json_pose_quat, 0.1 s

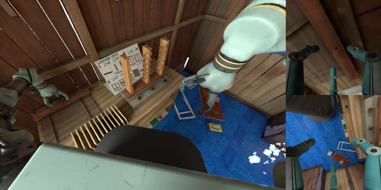R 346 -159 371, 5 0 -100, 100 0 5, 104, tips 0 -60 146, 52 30 146, -52 30 147. L 394 689 83, 0 0 -100, 63 78 0, 83, tips 0 49 146, 43 -25 147, -43 -25 146. Base. Camera 98 14 668, 60 10 -79, 16 -99 0
{"right": {"position": [0.346, -0.159, 0.371], "rotation": [0.018, 0.707, 0.707, 0.016], "gripper": 0.104, "thumb": [0.000, -0.060, 0.146], "index": [0.052, 0.030, 0.146], "middle": [-0.052, 0.030, 0.147]}, "left": {"position": [0.394, 0.689, 0.083], "rotation": [0.001, 0.334, 0.943, -0.001], "gripper": 0.083, "thumb": [0.000, 0.049, 0.146], "index": [0.043, -0.025, 0.147], "middle": [-0.043, -0.025, 0.146]}, "base": [0.000, 0.000, 0.000]}

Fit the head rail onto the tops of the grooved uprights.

{"right": {"position": [0.346, -0.159, 0.370], "thumb": [0.000, -0.061, 0.146], "index": [0.052, 0.030, 0.147]}, "left": {"position": [0.394, 0.689, 0.078], "rotation": [0.001, 0.336, 0.942, -0.001], "thumb": [0.000, 0.050, 0.147], "index": [0.042, -0.025, 0.147], "middle": [-0.042, -0.025, 0.147]}}
